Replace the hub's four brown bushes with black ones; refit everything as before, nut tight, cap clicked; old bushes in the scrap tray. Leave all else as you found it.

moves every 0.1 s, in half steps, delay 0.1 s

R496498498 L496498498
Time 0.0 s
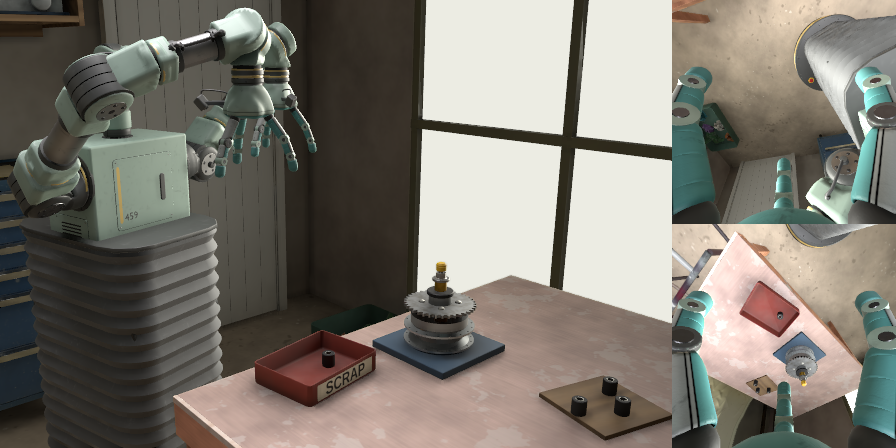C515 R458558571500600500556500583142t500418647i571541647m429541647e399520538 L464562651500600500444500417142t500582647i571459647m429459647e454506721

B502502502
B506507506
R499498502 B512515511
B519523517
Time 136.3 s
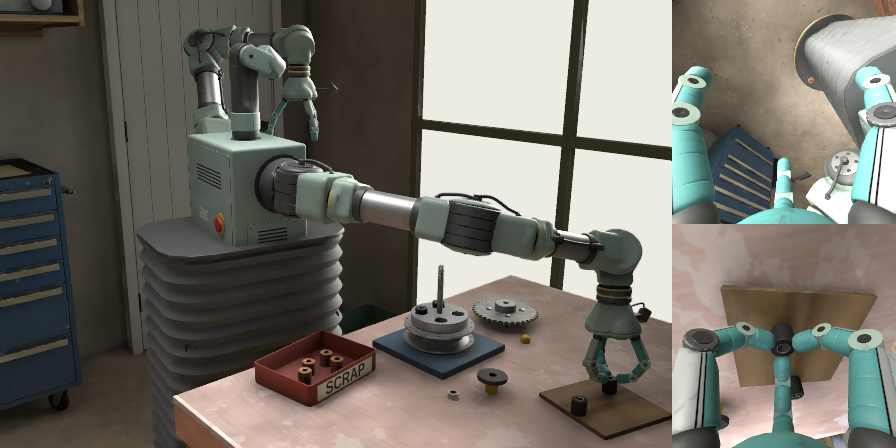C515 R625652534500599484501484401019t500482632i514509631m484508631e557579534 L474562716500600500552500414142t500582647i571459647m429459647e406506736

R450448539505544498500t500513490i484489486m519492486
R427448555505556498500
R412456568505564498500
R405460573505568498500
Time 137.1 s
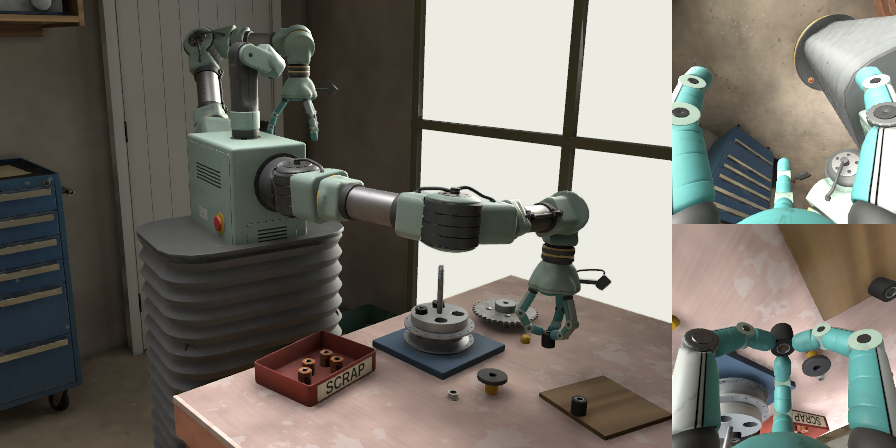C515 R599638555494599491437489423019t500482631i514509631m484508631e546573520 L474562716500600500552500414142t500582647i571459647m429459647e406506736

R403464572501568503500
R402466574500568504500
R404466575500570504500
R405466573499570506500
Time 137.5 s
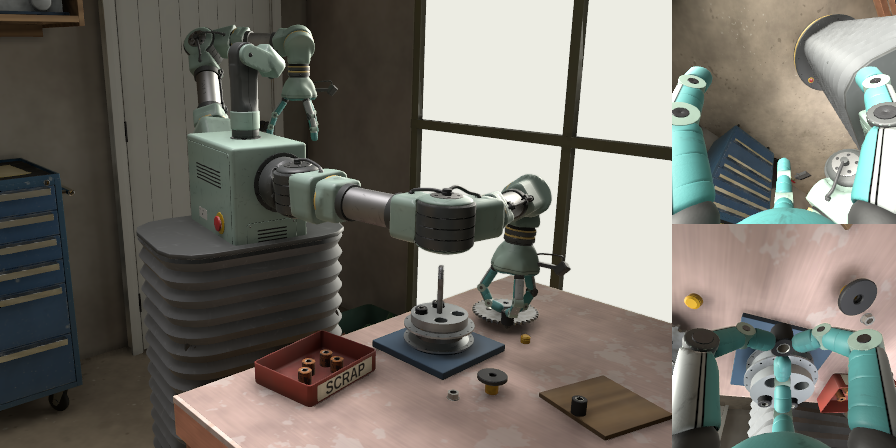C515 R582632568490599495411489456019t500482631i514509631m484508631e543572517 L474562716500600500552500414142t500582647i571459647m429459647e406506736

R409472570499566506500
R415484567499562506500i485488487m519493487
R432502553499552506500
R454518534499540506500
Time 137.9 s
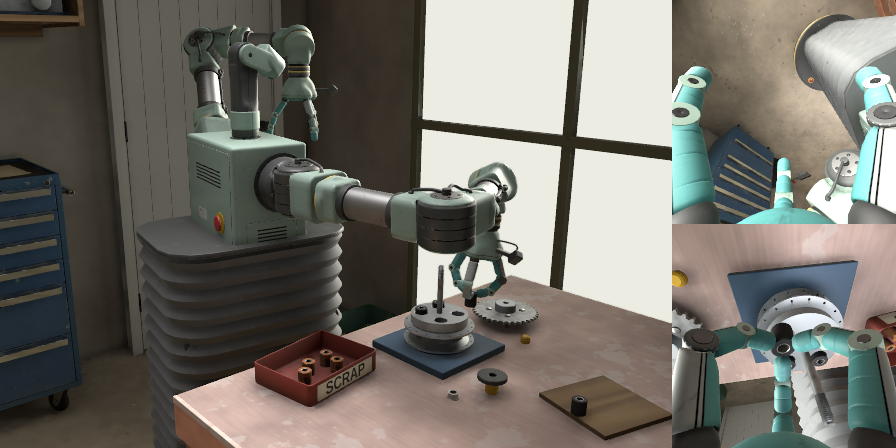C515 R566629581486599500401486494019t500482631i515509631m484508631e543572518 L474562716500600500552500414142t500582647i571459647m429459647e406506736

R476518518498524504500
R489512506
hold
R498500499
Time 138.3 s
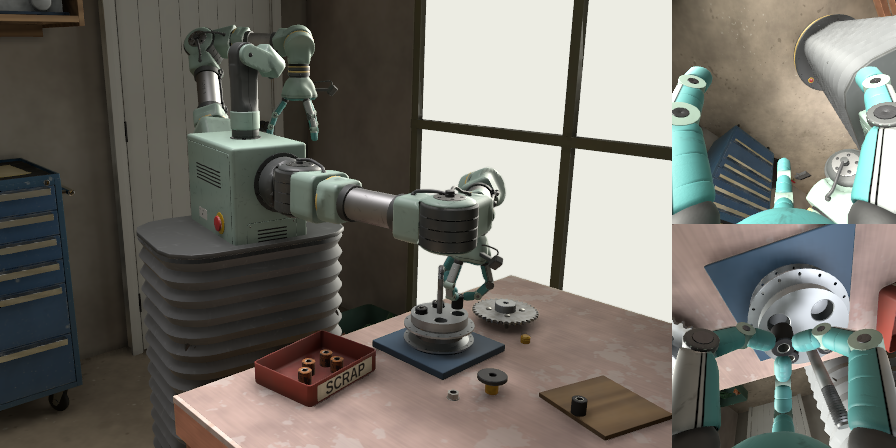C515 R562632584484599501402484508019t500482631i515509631m484508631e544573519 L474562716500600500552500414142t500582647i571459647m429459647e406506736

hold
hold
Rt500514489m519493487
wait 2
R498498499
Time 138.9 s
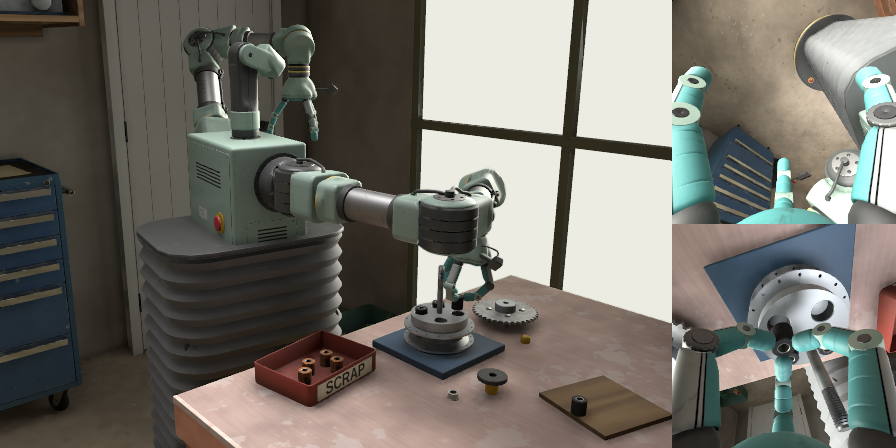C515 R562632584484599501402484508019t500482631i515509631m484508631e544573519 L474562716500600500552500414142t500582647i571459647m429459647e406506736

Rt500512490i486489489m517494489
Rt500509493i491491493m513496493
hold
Ri490491492m513496492
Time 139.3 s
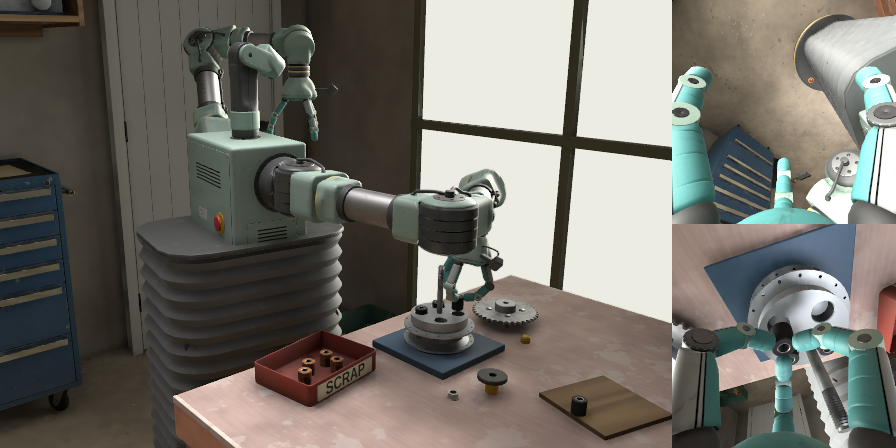C515 R562632584484599501402484508020t500482631i515509631m485509631e544573519 L474562716500600500552500414142t500582647i571459647m429459647e406506736

Rt500511491i487490490m514494490
R500504500t500512490i485490488m515493489
R501510498
R501516498
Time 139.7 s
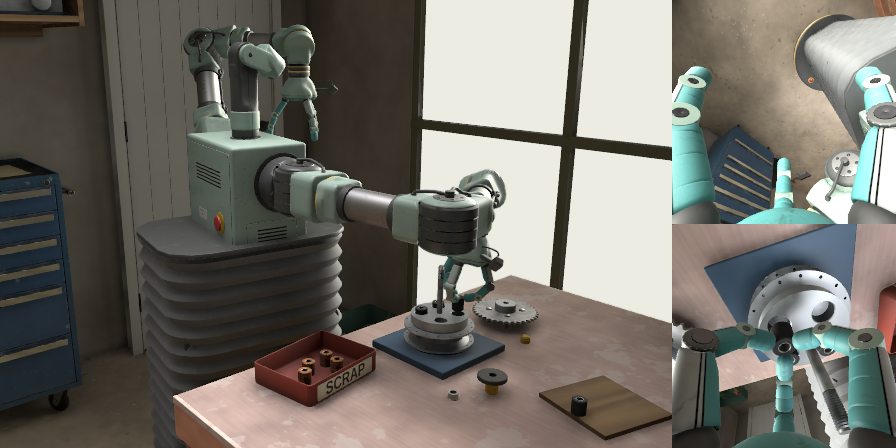C515 R563633584484599501402484508020t500482631i516509631m485509631e544574519 L474562716500600500552500414142t500582647i571459647m429459647e406506736

R500516500i485489488
R498518499
R497518501
R498524499t500513491i484488487m517491488
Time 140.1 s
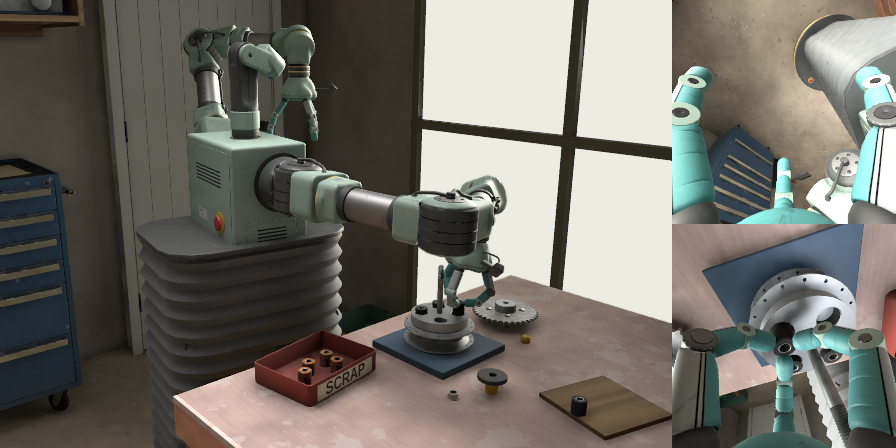C515 R563635584484599501402484508020t500482630i516509631m485509631e544574519 L474562716500600500552500414142t500582647i571459647m429459647e406506736

R498530499500502500500t500514490i481487485m519490486
R499534497t500516488i479486482m521489483
R499534497t500517487i478486482m522488483
R499526497
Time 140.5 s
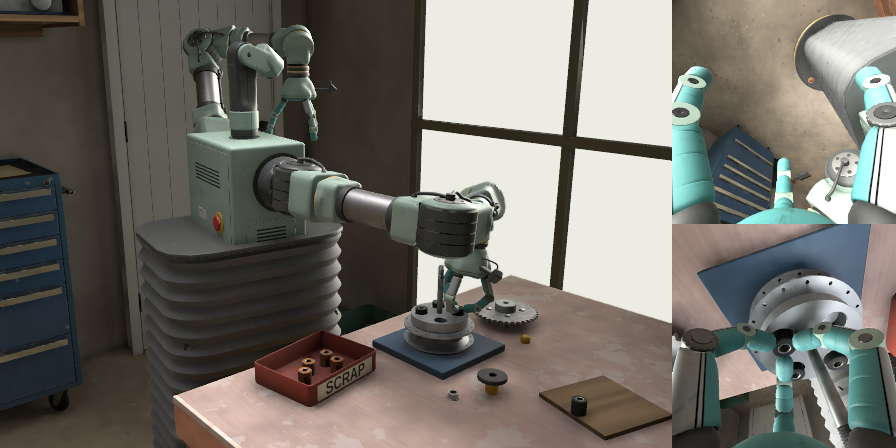C515 R563639584484599502402484509019t500483630i516509631m485509630e544575519 L473562716500600500551500414142t500582647i571459647m429459647e406506737

R498520499t500516489i477487481m522487481
hold
hold
R498508499
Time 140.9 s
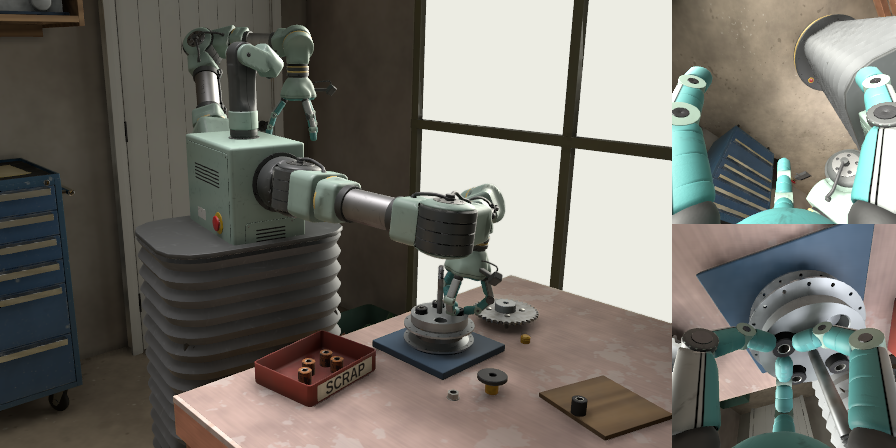C515 R563640584484599502402484509019t500483630i516509630m485509629e544575519 L473562716500600500551500414142t500582647i571459647m429459647e407506737

R498500499t500512492i482490487m517490487
R498496499t500504498i493496497m507496497
R498496499t500499500i501500500m500500501
R498492499t500498500i502501500m499501500
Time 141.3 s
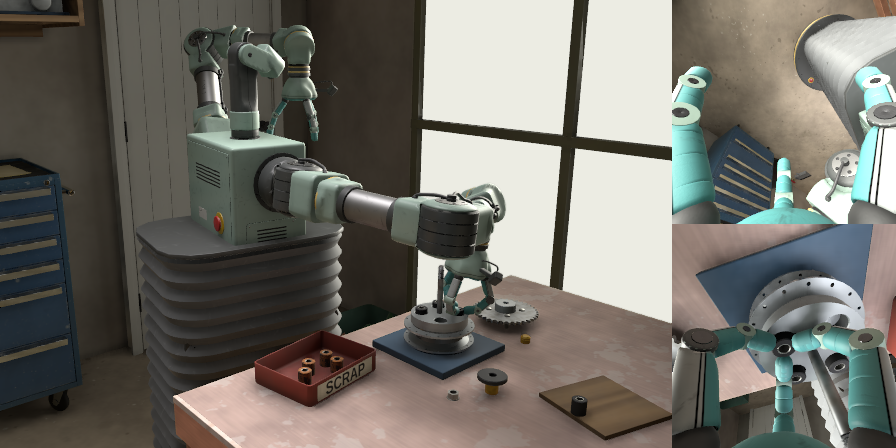C515 R563639584484599501402484509019t500482630i515509630m485509630e544575519 L474562716500600500552500414142t500582647i571459647m429459647e407506736

R498490499t500499500i500500499m500500499
R498482499t500499500i501500500m499500500
R499476497t500496500i503502500m497502500
R507466484503496497500t500494501i505503501m494503501
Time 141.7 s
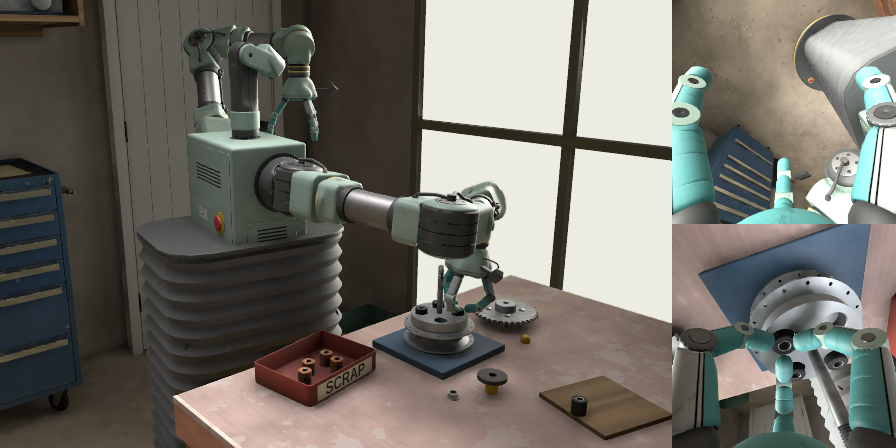C515 R563638584484599501402484509021t500481630i516509630m484509630e544575519 L474562716500600500552500414142t500582647i571459647m429459647e406506736

R519464463504494495500i505503502m494503502
R540472430505492494500t500497502
R556486407506490492500t500498501
R566500389507488490500t500499501i501501501m499501501
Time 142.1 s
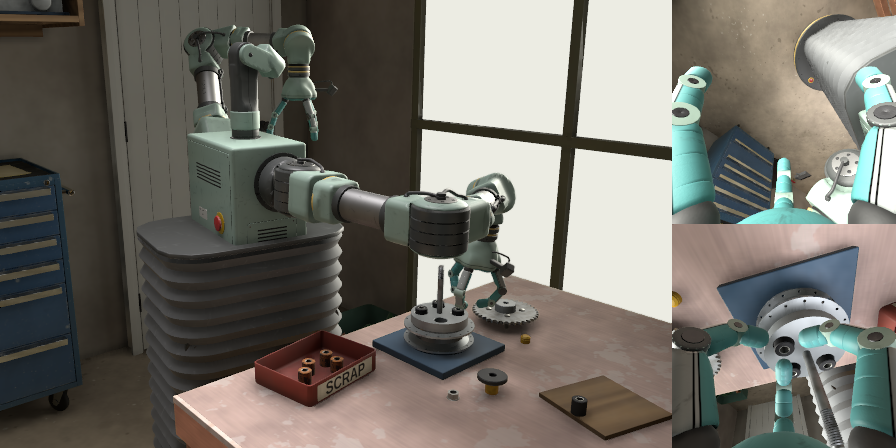C515 R568633576487599504401486505034t500475632i521512632m478512632e540574515 L474562716500600500552500414142t500582647i571459647m429459647e406506736

R568508384508488488500
R570510385508488488500e459504470
R570508385508488488500e468506479
R569508386506488487500e478506486
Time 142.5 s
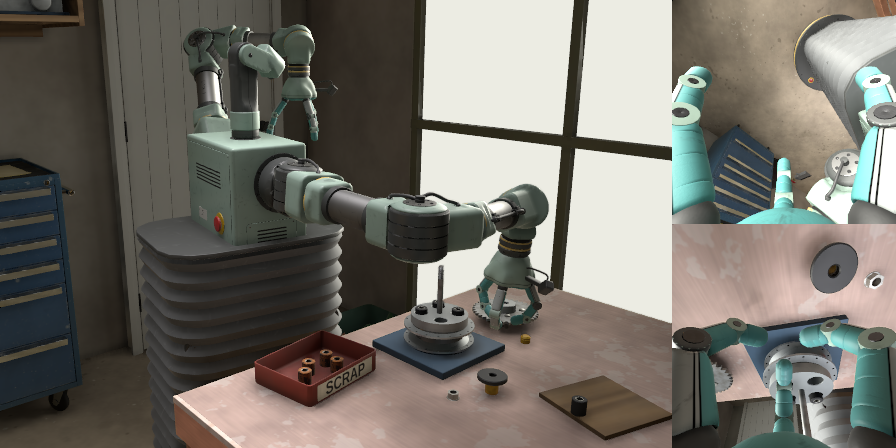C515 R581634555492599508400493497035t500474632i522513632m478513632e531573508 L474562716500600500551500414142t500582647i571459647m429459647e406506736

R568508384506488487500e486502492
R567510386506488487500e496502498
R567512386506488487500
R565516391506488487500
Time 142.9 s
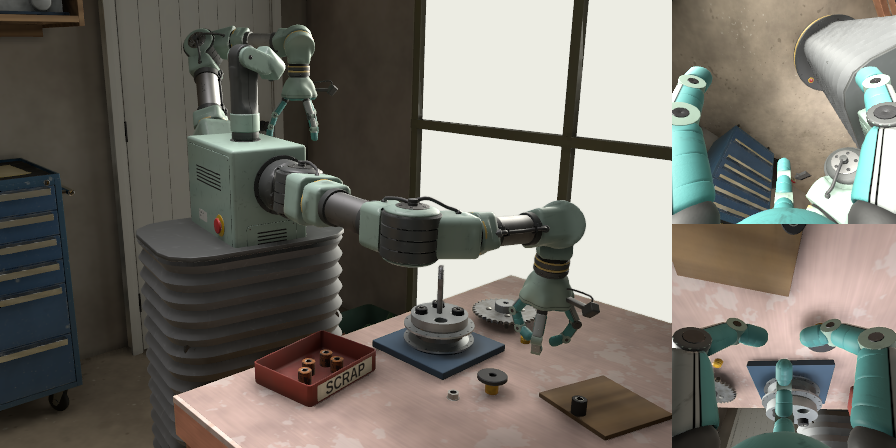C515 R594637535499599512401500489035t500474632i522513632m478513632e527574506 L474562716500600500551500414142t500582647i571459647m429459647e406507736

R560522402503488488500
R545532426502490490500
R529538452501494492500
R512528475501496494500
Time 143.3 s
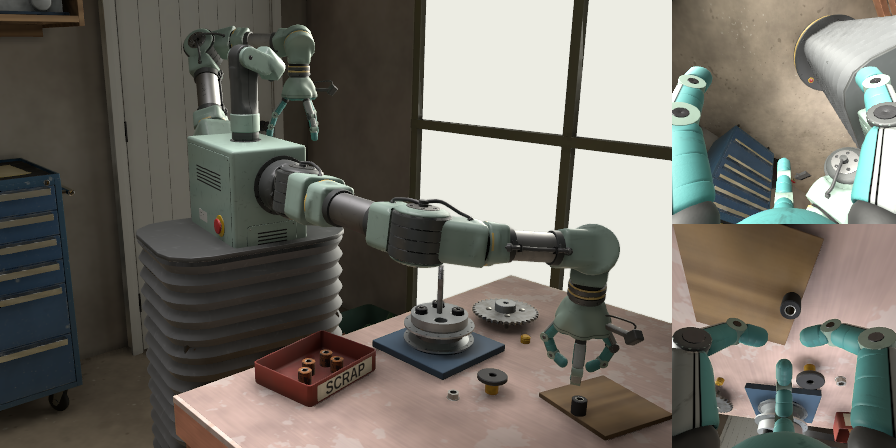C515 R604642518504599515402506483035t500474632i522513632m478513632e531575508 L474562716500600500552500414142t500582647i571459647m429459647e406507736

R502512490
hold
hold
hold
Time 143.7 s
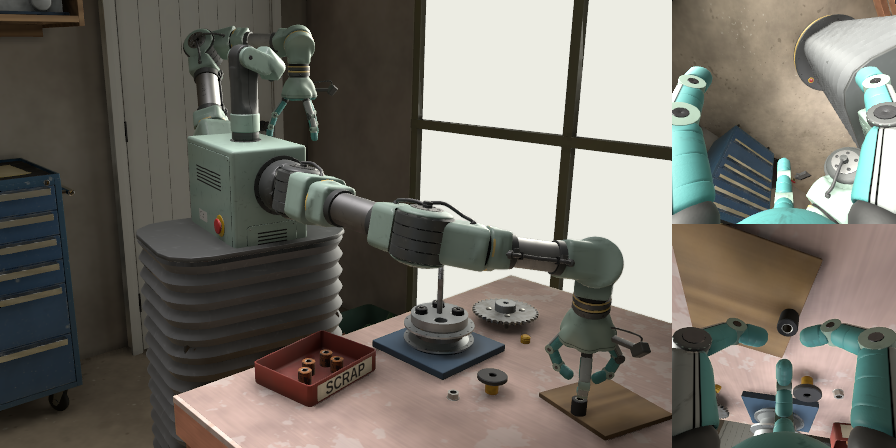C515 R605645516505599516402508482035t500474632i522513632m478513632e532575509 L474562716500600500552500414142t500582647i571459647m429459647e406507736

hold
hold
hold
R497496503
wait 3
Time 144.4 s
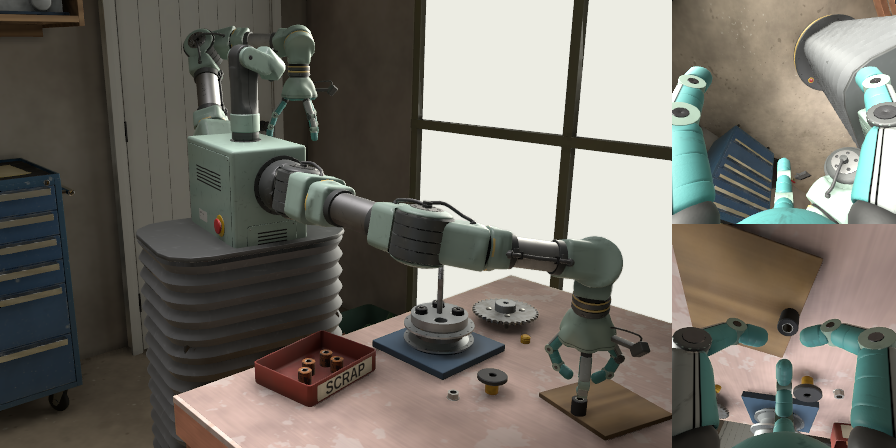C515 R605645516505599516402508482035t500474632i522513632m478513632e532575509 L474562716500600500552500414142t500582647i571459647m429459647e406507736

R497516501
R498536504
R498546504
R498542504
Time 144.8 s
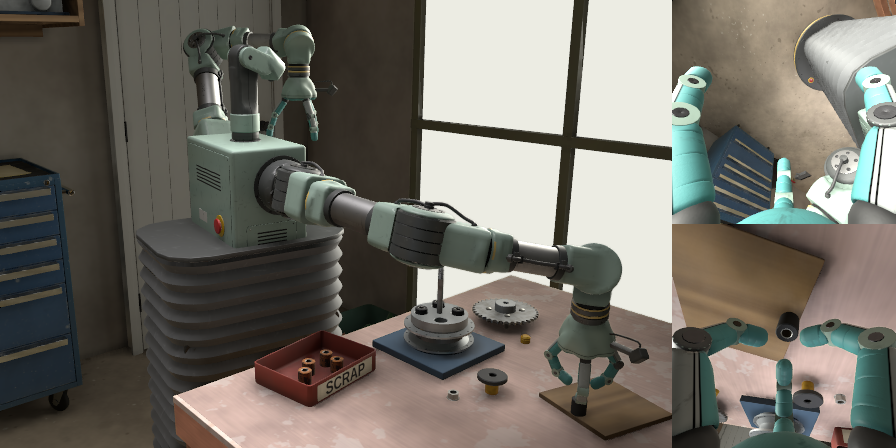C515 R605649517505599516402508482035t500474632i522513632m478513632e533576509 L474562716500600500552500414142t500582647i571459647m429459647e406507736

R497526501
hold
hold
Rt500505500i497498500m503498500
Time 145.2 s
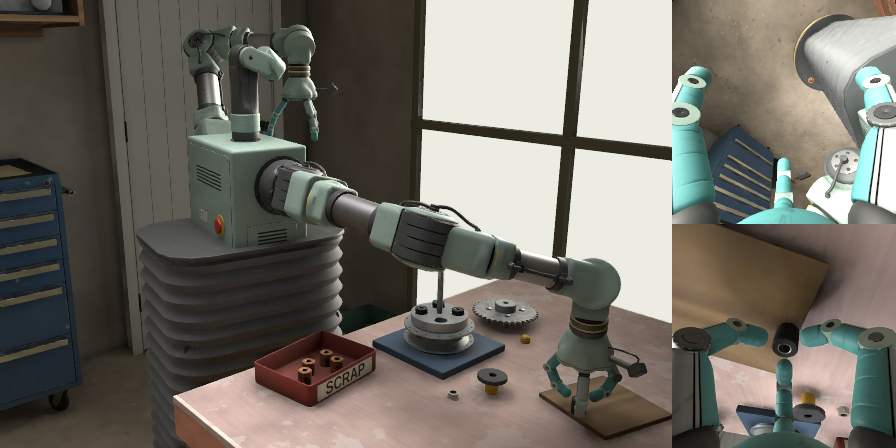C515 R605654517505599516402508482035t500474632i522513632m478513632e534577510 L474562716500600500552500414142t500582647i571459647m429459647e406507736

Rt500513500i490494500m510494500
Ri490494500m510494500
Rt500501499i497499498m503498498
Rt500503495i492495493m508495493
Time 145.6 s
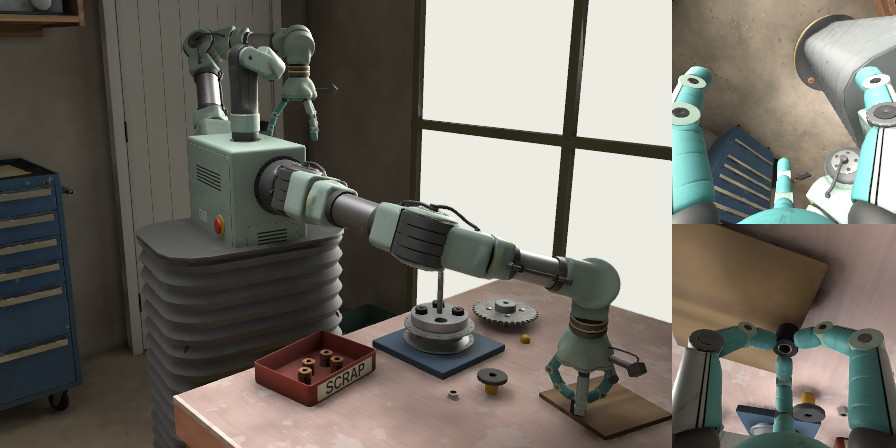C515 R605653517505599516402508482021t500483634i517510634m483510634e534577510 L474562716500600500552500414142t500582647i571459647m429459647e406507736

Rt500509491i484491486m515491486
R497496501t500514490i481489484m519490484
R497490501t500513492m518490486
R497482503t500512492m517490487
